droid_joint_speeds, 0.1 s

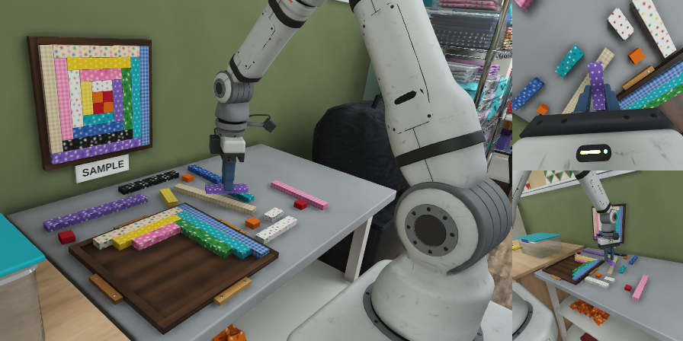R joints 7 28 112 -1 40 -63, 547 -59 69, 0 -1 -100, -84 54 -1, 24. Torso joints 443. Base. Camera -43 513 434, 61 -70 -37, -72 -69 9

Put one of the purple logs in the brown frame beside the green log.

[-0.47, -0.22, 0.34, 0.05, -0.04, 1.63, 0.83, 0.000, 0.000, 0.000, 0.00]
